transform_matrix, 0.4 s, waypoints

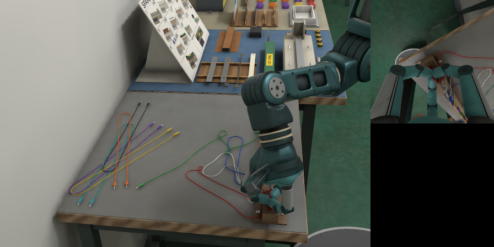R 324 285 38, 7 -10 -99, 52 -85 12, 0, tips 0 -8 135, 7 4 135, -8 5 135. Base. Camera 349 978 677, 16 -83 -54, -99 -16 -6
matrix: 0.852 0.519 0.069 0.324 0.523 -0.846 -0.100 0.285 0.007 0.122 -0.993 0.038; gripper: 0.000; thumb: 0.000 -0.008 0.135; index: 0.007 0.004 0.135; middle: -0.008 0.005 0.135
base: 0.000 0.000 0.000

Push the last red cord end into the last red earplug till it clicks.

matrix: 0.852 0.519 0.066 0.322 0.524 -0.845 -0.106 0.284 0.001 0.125 -0.992 0.029; gripper: 0.003; thumb: 0.000 0.005 0.124; index: -0.011 -0.006 0.119; middle: 0.011 -0.006 0.118
base: 0.000 0.000 -0.001
